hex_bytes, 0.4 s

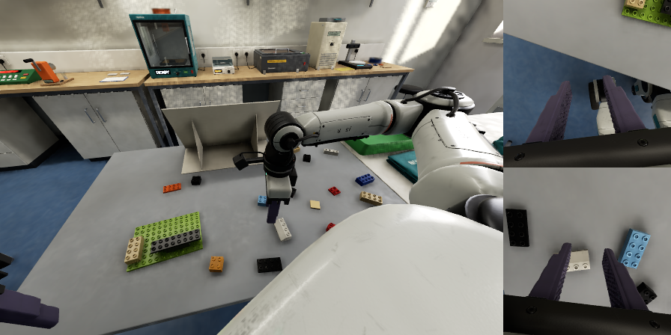R 55 417 284, -2 100 0, 1 0 100, 45. L -330 338 24, 0 100 0, 78 0 63, 45. Base. Head -39 41. Camera 490, 0 66 75, 100 0 0

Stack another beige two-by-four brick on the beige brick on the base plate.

2C996D7F27FD7F9999A67800800800800800800A63800800800800800
